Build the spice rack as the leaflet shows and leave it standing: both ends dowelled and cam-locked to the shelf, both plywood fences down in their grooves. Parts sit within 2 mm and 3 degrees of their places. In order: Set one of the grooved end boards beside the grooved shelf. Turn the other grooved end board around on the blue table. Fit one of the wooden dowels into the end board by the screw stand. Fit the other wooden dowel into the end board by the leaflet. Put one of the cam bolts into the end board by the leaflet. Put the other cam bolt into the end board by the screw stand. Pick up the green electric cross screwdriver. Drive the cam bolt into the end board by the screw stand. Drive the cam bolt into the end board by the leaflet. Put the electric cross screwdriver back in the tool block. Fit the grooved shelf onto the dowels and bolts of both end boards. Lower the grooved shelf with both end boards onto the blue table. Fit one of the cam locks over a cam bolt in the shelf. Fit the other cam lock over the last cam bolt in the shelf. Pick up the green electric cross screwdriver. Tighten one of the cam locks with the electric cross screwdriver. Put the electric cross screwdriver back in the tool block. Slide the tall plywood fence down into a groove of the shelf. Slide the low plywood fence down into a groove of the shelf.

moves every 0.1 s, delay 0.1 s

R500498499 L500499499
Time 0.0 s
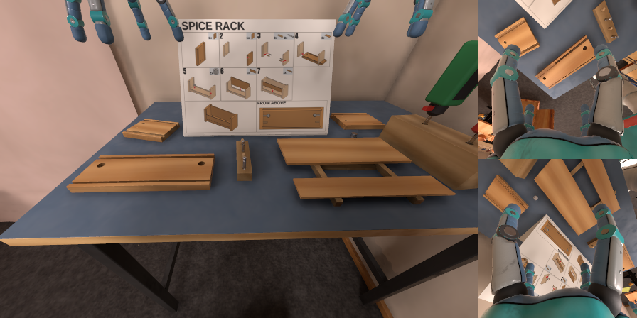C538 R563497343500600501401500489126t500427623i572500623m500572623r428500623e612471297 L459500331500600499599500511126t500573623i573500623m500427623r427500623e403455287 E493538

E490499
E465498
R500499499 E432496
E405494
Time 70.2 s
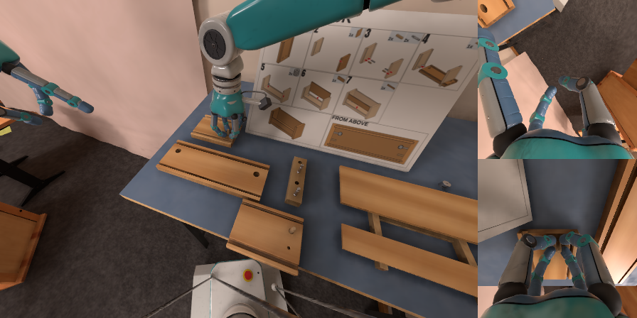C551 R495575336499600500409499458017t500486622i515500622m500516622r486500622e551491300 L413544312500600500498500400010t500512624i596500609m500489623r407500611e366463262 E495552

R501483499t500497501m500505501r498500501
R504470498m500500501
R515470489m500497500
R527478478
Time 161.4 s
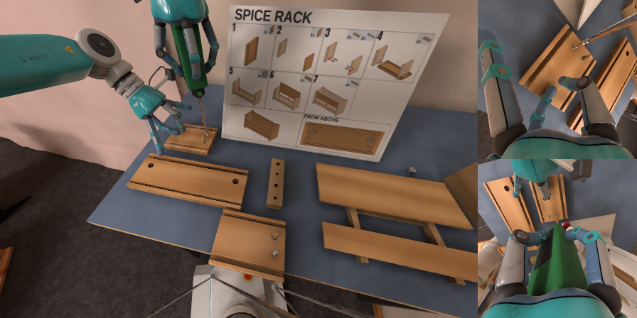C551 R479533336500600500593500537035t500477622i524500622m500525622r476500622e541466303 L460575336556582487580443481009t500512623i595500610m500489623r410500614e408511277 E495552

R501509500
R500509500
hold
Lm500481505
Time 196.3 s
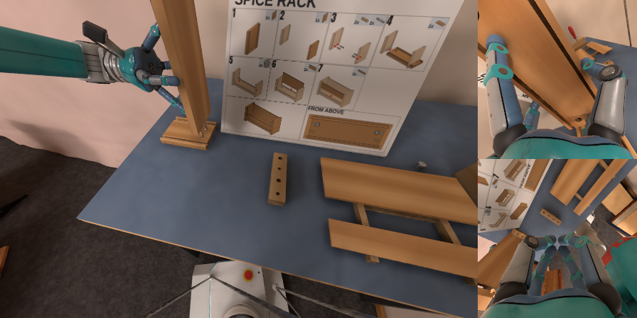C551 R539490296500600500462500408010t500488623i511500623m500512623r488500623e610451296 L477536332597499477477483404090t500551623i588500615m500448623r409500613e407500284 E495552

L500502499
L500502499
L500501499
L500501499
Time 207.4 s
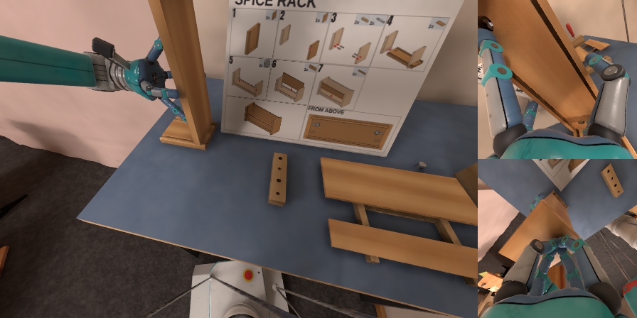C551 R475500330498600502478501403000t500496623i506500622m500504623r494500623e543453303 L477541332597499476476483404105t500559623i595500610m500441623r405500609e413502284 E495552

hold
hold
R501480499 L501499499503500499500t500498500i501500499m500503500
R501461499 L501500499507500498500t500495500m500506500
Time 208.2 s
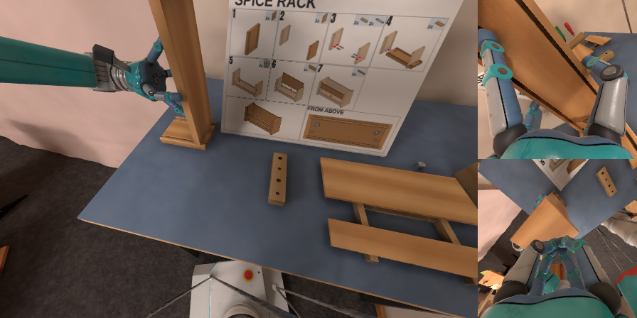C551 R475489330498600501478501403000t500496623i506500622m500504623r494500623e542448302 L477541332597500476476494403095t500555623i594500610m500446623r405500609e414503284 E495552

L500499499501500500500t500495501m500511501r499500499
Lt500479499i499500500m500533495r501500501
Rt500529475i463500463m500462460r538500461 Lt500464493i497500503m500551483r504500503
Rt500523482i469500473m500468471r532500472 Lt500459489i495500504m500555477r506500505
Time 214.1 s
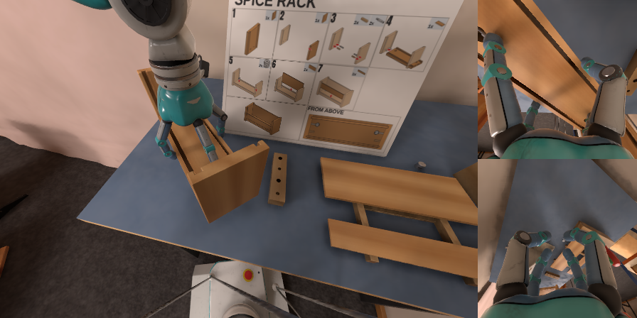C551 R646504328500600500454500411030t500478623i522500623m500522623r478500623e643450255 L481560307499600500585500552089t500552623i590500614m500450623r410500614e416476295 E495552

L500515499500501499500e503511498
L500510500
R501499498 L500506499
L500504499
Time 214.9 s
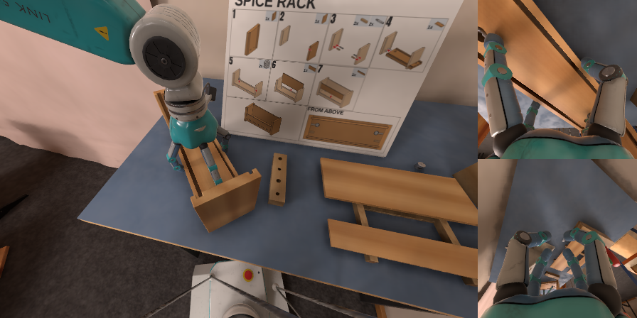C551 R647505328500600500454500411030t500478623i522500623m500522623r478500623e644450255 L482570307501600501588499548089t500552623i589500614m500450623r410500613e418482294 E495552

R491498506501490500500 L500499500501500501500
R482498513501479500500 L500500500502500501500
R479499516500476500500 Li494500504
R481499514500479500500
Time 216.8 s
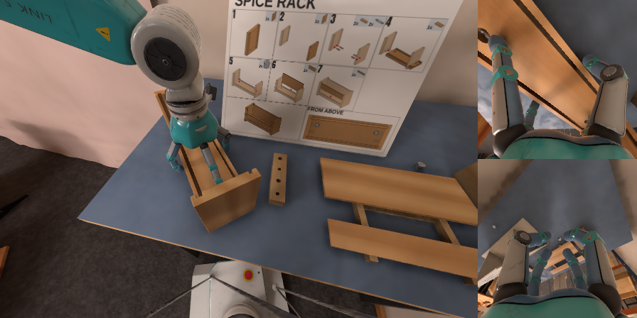C551 R637505335500600500490500400030t500478623i522500623m500522623r478500623e641453263 L482570307500600502588499548099t500557623i587500616m500445624r407500611e419482294 E495552

Li507500494r497500497
Li503500498r497500497
L500496499
L500481499i503500497r499500499
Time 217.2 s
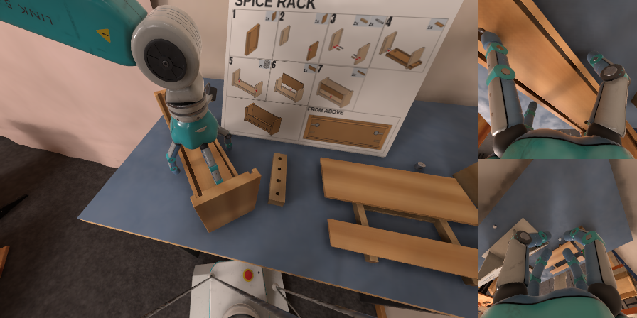C551 R637505335500600500490500400030t500478623i522500623m500522623r478500623e641453263 L482571307500600502588499548112t500563623i592500612m500437624r404500609e419482294 E495552

L500465499i504500497
L500452499499500500500r500500501
L500446498
L497448496499500499500
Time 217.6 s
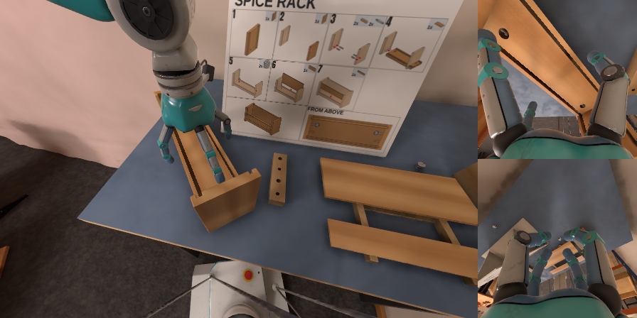C551 R637505335500600500490500400030t500478623i522500623m500522623r478500623e641453263 L482557307500600502588499548112t500563623i595500609m500437624r403500608e416474295 E495552

L490457493
L474475489498500499500r499500499
L458490485498500499500
L449492485e453487480
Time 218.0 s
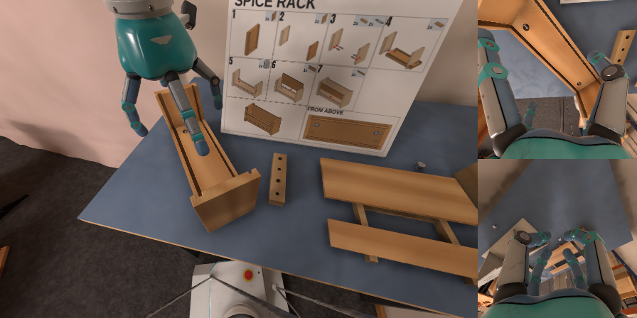C551 R637505335500600500490500400030t500478623i522500623m500522623r478500623e641453263 L476540304502600501588498548112t500563623i596500609m500437624r405500610e407463294 E495552

L448486487501500501500e454481475
L449481488e455480470
L448481488501500501500e457481465
L447482488
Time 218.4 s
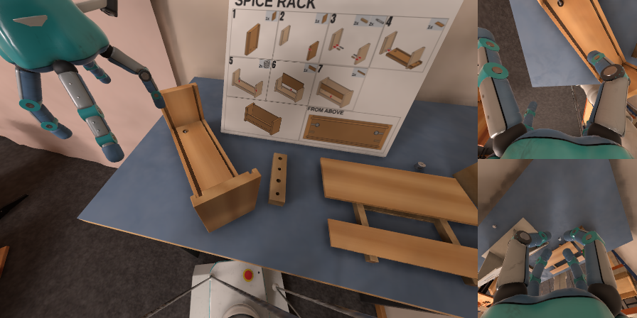C551 R637505335500600500490500400030t500478623i522500623m500522623r478500623e641453263 L454534299502600501588498548112t500563623i596500609m500437624r405500609e386456283 E495552

L449483486500500502500
L453486477
L460489469
L470493470
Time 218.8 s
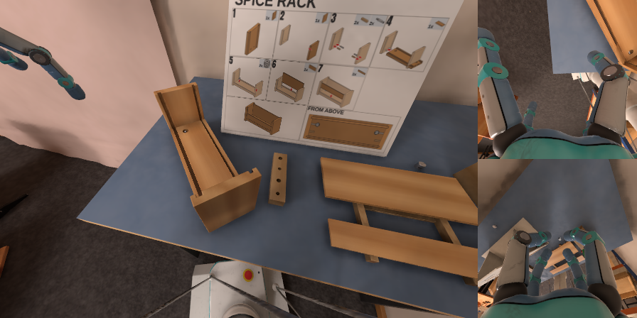C551 R637504335500600500490500400030t500478623i522500623m500522623r478500623e641453263 L431527292500600502588499548112t500563623i596500609m500437624r405500609e369449263 E495552

L480496477499500500500
L490498487
L497499496
hold
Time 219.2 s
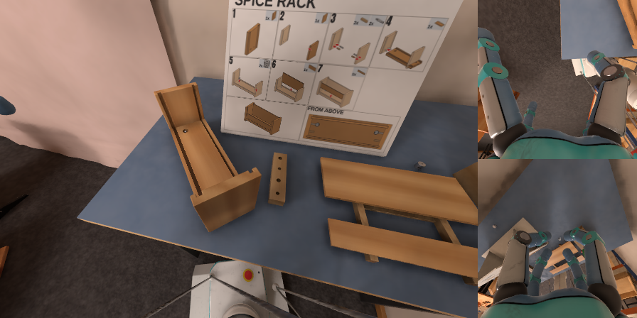C551 R637504335500600500490500400030t500478623i522500623m500522623r478500623e641453263 L422526283500600501588499548112t500563623i596500609m500437624r405500609e362446250 E495552

L500499499500500500500
hold
R499502500
R497510500501502498500e500499500
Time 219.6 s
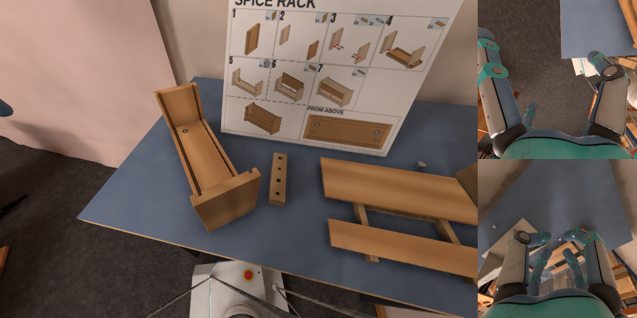C551 R637504335500600500490500400030t500478623i522500623m500522623r478500623e641453263 L421526282500600501588499548112t500563623i596500609m500437624r405500609e361446249 E495552

R493522500501504495500e499498502
R489533499501506493500e499503503
R484543497501507493500e498505505
R480551491502507494500e498504505 L500499500
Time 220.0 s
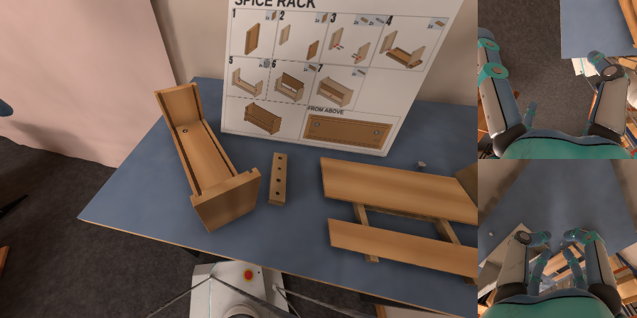C551 R634514336507600501485502401030t500478623i522500623m500522623r478500623e641453264 L421526282500600501588499548112t500563623i596500609m500437624r405500609e362446249 E495552

R475555485503507495500e499506503
R470557477503507498500e499506503
R467556469502506501500e498507505
R466551462501506504500e499506503
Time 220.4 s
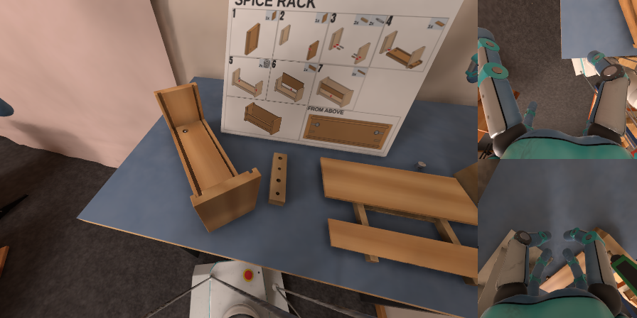C551 R624538330514599503474507404030t500478623i522500623m500522623r478500623e640456266 L421526283500600501588499548112t500563623i596500609m500437624r405500609e362446249 E495552

R466544458500506507500e498505504
R469534458499506508500e499503502
R475524463498505507500e499503502
R482516471498504505500e498503503
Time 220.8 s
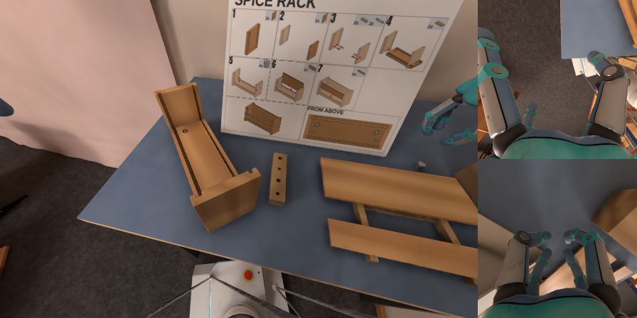C551 R609559313506600502466504406030t500478623i522500623m500522623r478500623e639458267 L421526283500600501588499548112t500563623i596500609m500437624r405500609e362446249 E495552

R489509482498502504500
R495502492499501502500
hold
hold
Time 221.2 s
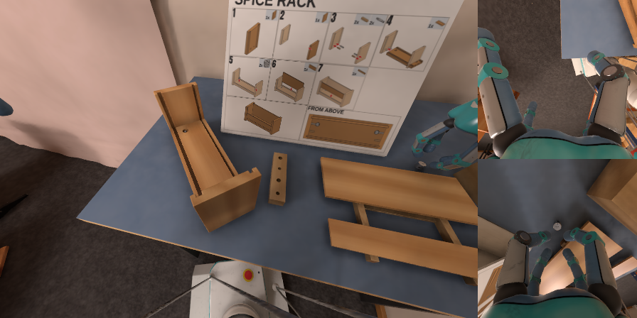C551 R603563304500600500462500408030t500478623i522500623m500522623r478500623e639458268 L421525283500600501588499548112t500563623i596500609m500437624r405500609e362446249 E495552

hold
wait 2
R500500500
hold
R500499500
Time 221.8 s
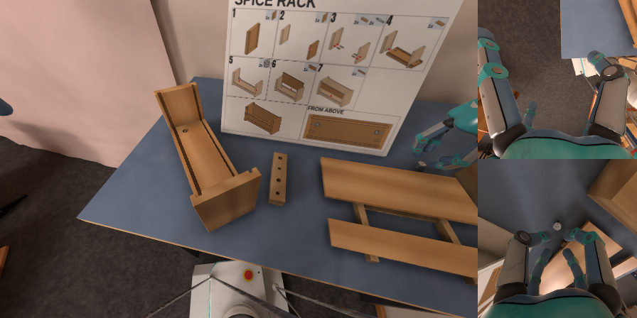C551 R603564304500600500462500408030t500478623i522500623m500522623r478500623e639459268 L421525283500600501588499548112t500563623i596500609m500437624r405500609e361446249 E495552

hold
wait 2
R501499500501510500500
R502500500501521499500
R503501500501528499500
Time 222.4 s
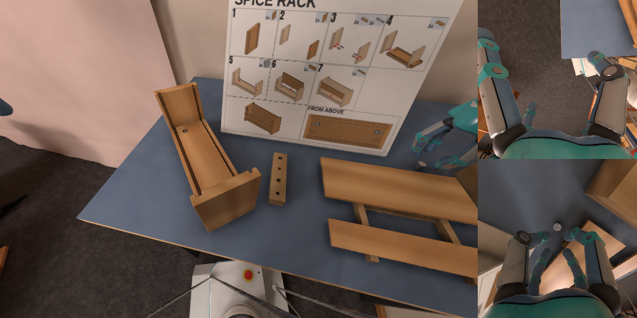C551 R603564305500600501452501412030t500478623i522500623m500522623r478500623e639459268 L421526283500600501588499548112t500563623i596500609m500437624r405500609e362446249 E495552

R503501500502532499500
R503501500502534499500
R502501500502534499500
R502501501502534499500
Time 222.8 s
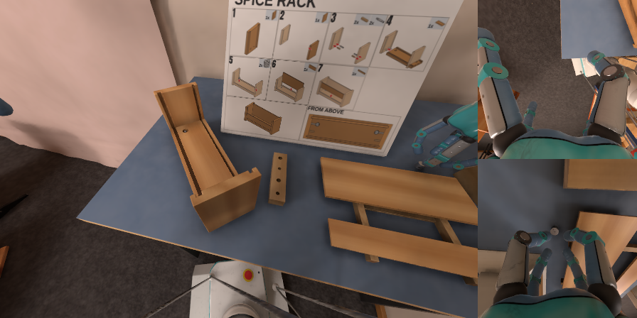C551 R604565305502600502417503445030t500478623i522500623m500522623r478500623e640460267 L421525283500600501588499548112t500563623i596500609m500437624r405500609e361446249 E495552

R502502501501534500500
R503502501501534500500e498502503
R503501500502535499500
R503501500502535499500
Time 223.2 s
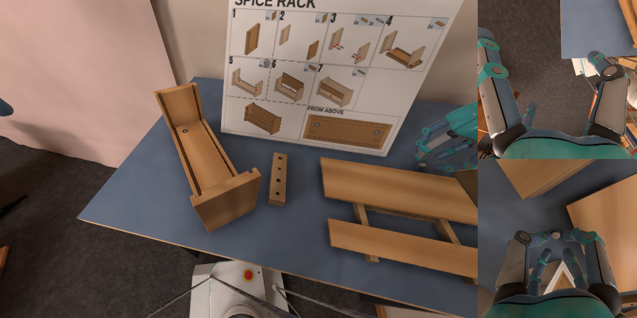C551 R606566306504600503400504494030t500478623i522500623m500522623r478500623e640462267 L421526283500600501588499548112t500563623i596500609m500437624r405500609e361446249 E495552

R502501500501533499500
R502502501502532499500
R502504501502528499500
R502507500501517500500
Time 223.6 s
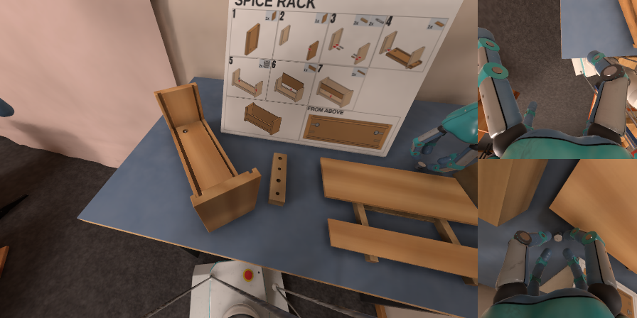C551 R607568306507600503409505542030t500478623i522500623m500522623r478500623e640464267 L421526283500600501588499548112t500563623i596500609m500437624r405500609e362446249 E495552

R501510499
R500510499
R500508500
R500508499i501500501
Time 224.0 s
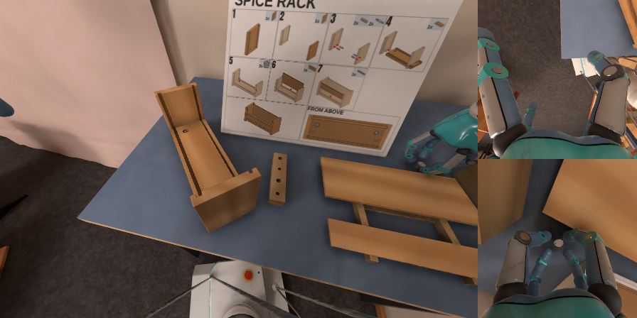C551 R607571306507600502414505551030t500478623i520500622m500522623r478500623e639466268 L421526283500600501588499548112t500563623i596500609m500437624r405500609e362446250 E495552

R500506498
R501501499
Rm500501501
Ri502500502
hold
Rm500502501
Ri503500502
R501502499
hold
R501501499t500503500i498500501m500498501r504500500
R501498499t500504501i496500501m500496501r505500500
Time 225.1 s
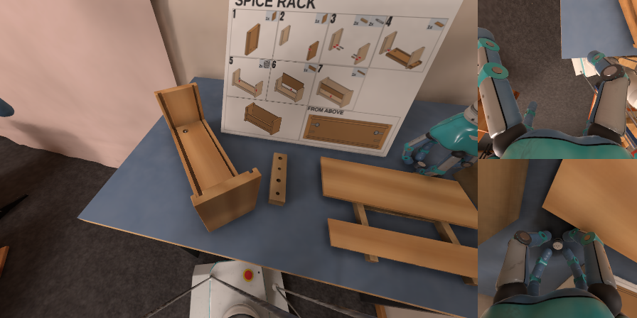C551 R607573306506600503414504550029t500478623i520500623m500521623r478500623e639468268 L421526283500600501588499548112t500563623i596500609m500437624r405500609e362446250 E495552

R501496499t500504500i495500500r505500500
R501496500t500505500i494500500m500494500r506500500
Rt500505500i494500500m500494500r506500500
Rt500505500i494500500m500494500r506500500
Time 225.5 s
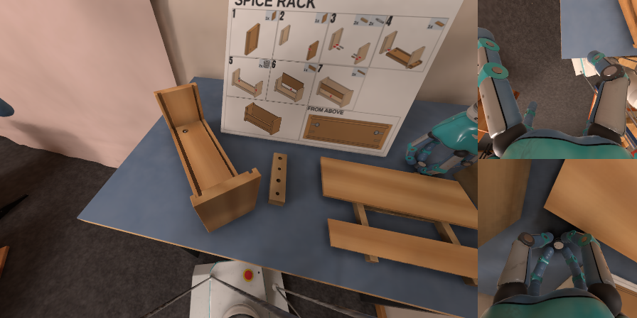C551 R607572306507600502414505550021t500483623i516500623m500517624r483500623e639467268 L421526283500600501588499548112t500563623i596500609m500437624r405500609e361446249 E495552

Rt500505500i494500499m500494499r506500499
Rt500505499i493500499m500493499r506500499
Rt500502500i497500499m500497499r502500499
Rt500503498i492500496m500493496r507500496
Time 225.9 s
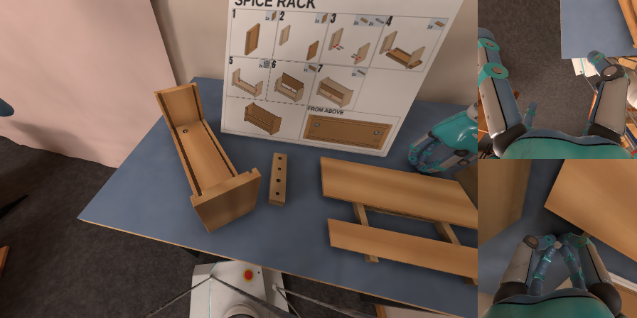C551 R607572306507600502414505550011t500488624i512500624m500513624r487500624e639467268 L421526283500600501588499548112t500563623i596500609m500437624r405500609e362446249 E495552

R500499499t500507496i488500493m500488493r512500493
hold
hold
R500493499r511500495
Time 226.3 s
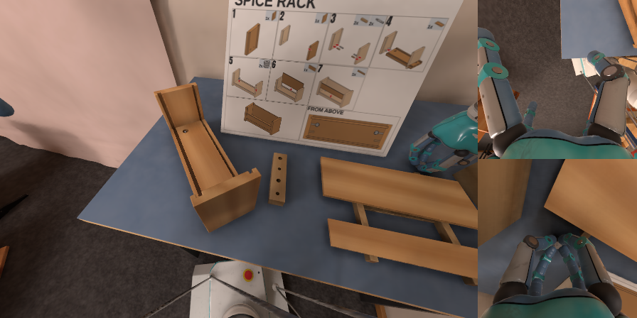C551 R607572306507600502414505550010t500489623i511500624m500512623r488500623e639467268 L421526283500600501588499548112t500563623i596500609m500437624r405500609e361446249 E495552

R498485499499501500500
R491473499499503499500
R481465499499506498500
R463472498498511497500e492495516
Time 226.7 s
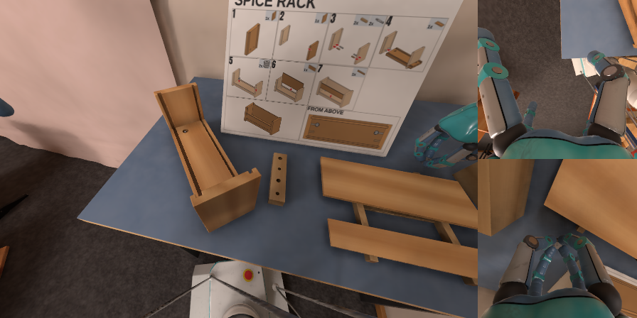C551 R605566306507600501415506552009t500489623i511500624m500512623r488500623e640464267 L421526283500600501588499548112t500563623i596500609m500437624r405500609e361446249 E495552

R447484497498516496500e480508531
R440490497498518495500e472514539
R439490497498519495500e467515540
R439489496498519495500e462516539
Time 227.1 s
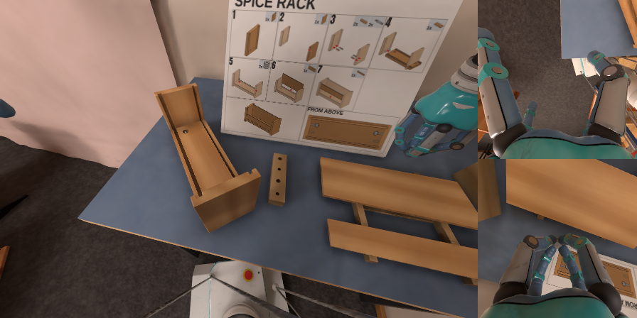C551 R585558305513599497428511569009t500489623i511500624m500512623r488500623e632466278 L421526283500600501588499548112t500563623i596500609m500437624r405500609e362446250 E495552

R439489496498519496500e456516537
R440489497498519496500e452513534
R439489497498519495500
R439489496498519495500
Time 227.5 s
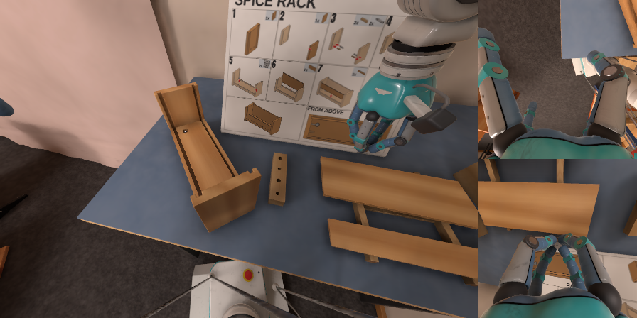C551 R558553304517598489452518586009t500489623i511500624m500512623r488500623e614471295 L421526283500600501588499548112t500563623i596500609m500437624r405500609e361446249 E495552

R439489496498519496500
R440489496498519496500
R440489496499519496500
R439489496499519495500e441503508
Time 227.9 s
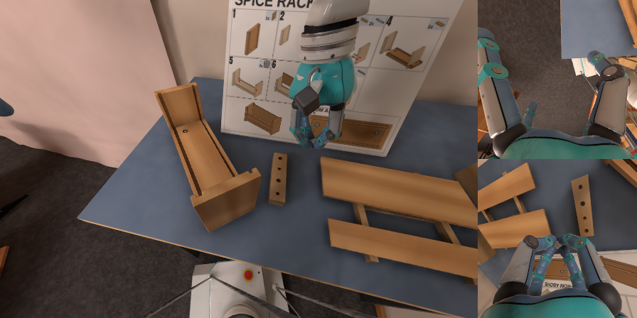C551 R531548302520596480480524595009t500489623i511500624m500512623r488500623e590476305 L421526283500600501588499548112t500563623i596500609m500437624r405500609e361446249 E495552

R439489497498519495500e441502503
R439489497498519496500e442502498
R441490496498519496500
R447493495499518496500
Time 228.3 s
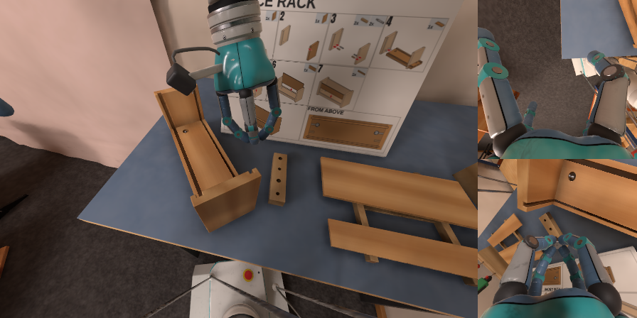C551 R504544301520594471510527596009t500489623i511500624m500512623r488500623e563478306 L421526283500600501588499548112t500563623i596500609m500437624r405500609e362446249 E495552

R455499492499517496500
R471509487499511498500
R490520483
R503528479
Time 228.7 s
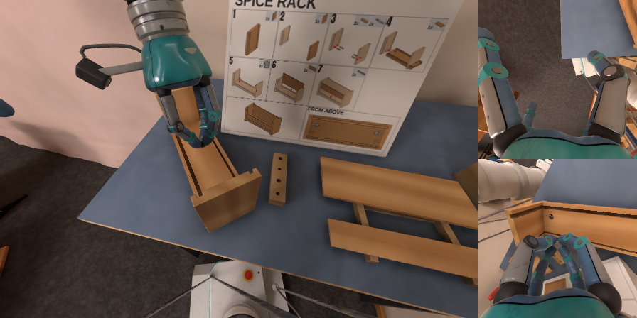C551 R485544297518592465534528590009t500489623i511500624m500512623r488500623e545481302 L421526283500600501588499548112t500563623i596500609m500437624r405500609e362446249 E495552

R509530477
R509525482
R507516488e505506500
R504508493e502502500
